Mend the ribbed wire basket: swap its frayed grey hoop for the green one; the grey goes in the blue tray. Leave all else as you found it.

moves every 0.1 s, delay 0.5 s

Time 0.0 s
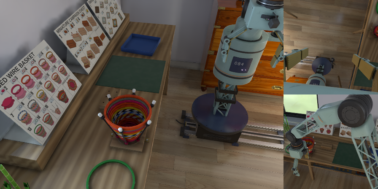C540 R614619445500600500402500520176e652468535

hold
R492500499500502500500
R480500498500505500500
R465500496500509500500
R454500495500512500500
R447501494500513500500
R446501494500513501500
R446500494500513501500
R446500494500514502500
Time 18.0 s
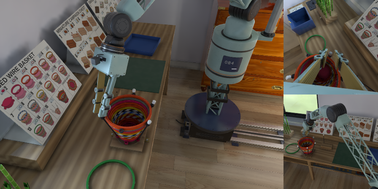C540 R463655411477589460432515572027e562523512

R500500500
hold
hold
hold
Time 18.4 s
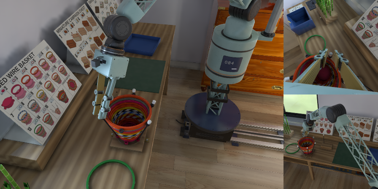C540 R463656411476588460432515572027e561524512

hold
hold
R496489499
R492477497
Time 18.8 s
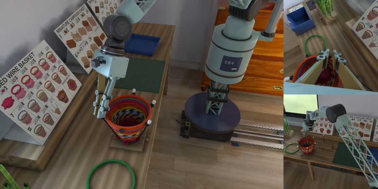C540 R463656411476588460432515572013e561524512

R490468497
R489468496
R488468496
R488468496
R489468496
R489468496
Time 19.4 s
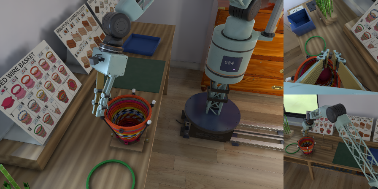C540 R461649410477588460432515572013e562523513

R488467497
R488467496
R488468496
R489468498
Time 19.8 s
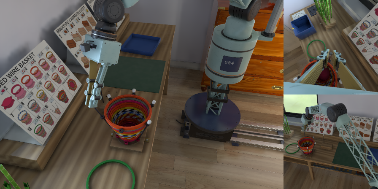C540 R456636408477589460432515572013e561522514

R490470505498497501500
R493472516497494503500
R498480534496490504500
R504487548495486504500
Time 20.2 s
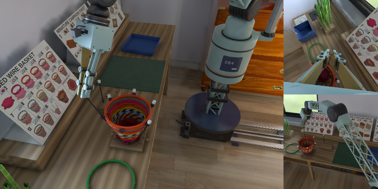C540 R452621407477589460432515572013e560523514

R506492556495484504500
R507493557496484504500
R507493556497484504500
R507493556497483503500
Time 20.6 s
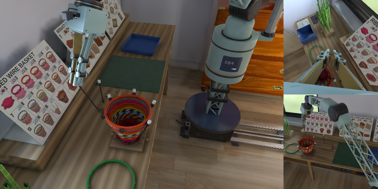C540 R448609411476587457428514567013e561517521

R507493556496483503500
R506494555496483503500
R506495555496483503500
R506498555497483503500
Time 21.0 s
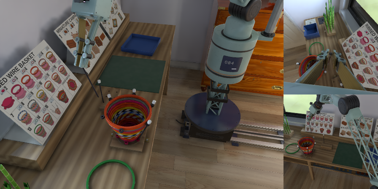C540 R450605434479581445414511549013e564501541

R506509552497483503500
R506523548497484503500
R504538536497488502500
R503549524498492501500
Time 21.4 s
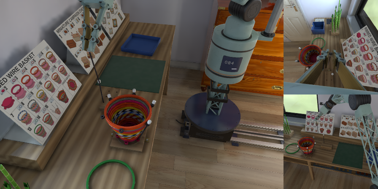C540 R453602460488575435403506525013e564494557

R501556511
R501557504
R501551501501500500500
R500544500
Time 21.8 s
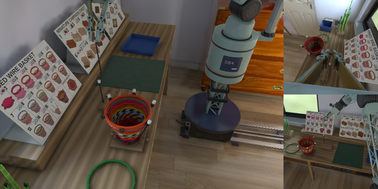C540 R455608478496572430400500506013e558496568

R500535500
R501525500
R501513500
hold
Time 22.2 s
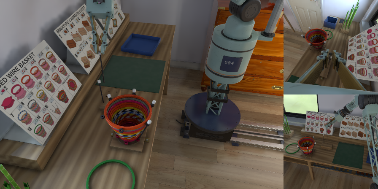C540 R456630483500570429400500500013e549505568

hold
R500500500
hold
R500502500
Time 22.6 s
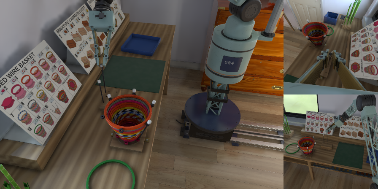C540 R456644482500570429400500501013e544510567

R500504500
R500506500
R500506500
R500505500
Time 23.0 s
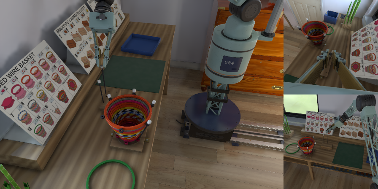C540 R456644483499571429400500501013e545510567

R500505500
R501506500
R501506500
R500506500
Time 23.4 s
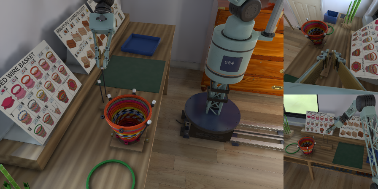C540 R456646483500571429400500501013e544511566

R500505500
R500505500
R500505500
hold
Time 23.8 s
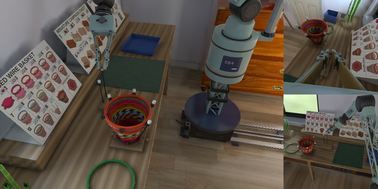C540 R456648483499571429400500501013e543512566

R500501500
hold
hold
R500508500
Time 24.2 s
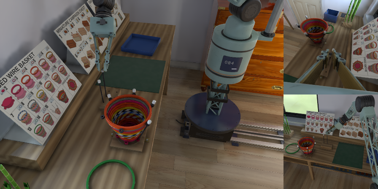C540 R456651483500571429400500501013e542513566

R500516500
R500519500
R500516500500500500513
R500509501
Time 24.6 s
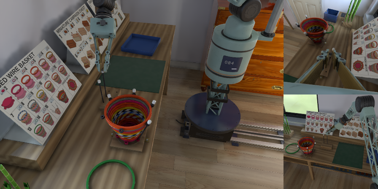C540 R456651483499571429400500501013e542513566

R500504500
hold
hold
hold
